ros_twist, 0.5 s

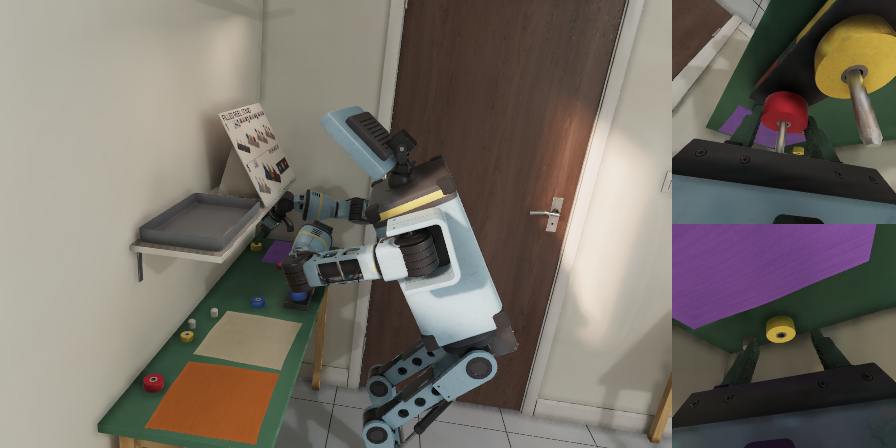R 663 -472 54, 49 -7 -87, 14 99 0, 72. L 416 -234 64, 24 -48 -84, 89 47 -1, 57. Base. Camera 162 1384 804, 10 -94 -33, -99 -13 9

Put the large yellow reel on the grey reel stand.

right_twist: {linear: {x: 0.000, y: 0.000, z: 0.000}, angular: {x: 0.00, y: 0.00, z: 0.00}}
right_gripper: {position: 0.072}
left_twist: {linear: {x: 0.000, y: 0.000, z: -0.025}, angular: {x: 0.01, y: 0.00, z: 0.00}}
left_gripper: {position: 0.052}
cmd_vel: {linear: {x: 0.000, y: 0.000}, angular: {z: 0.000}}
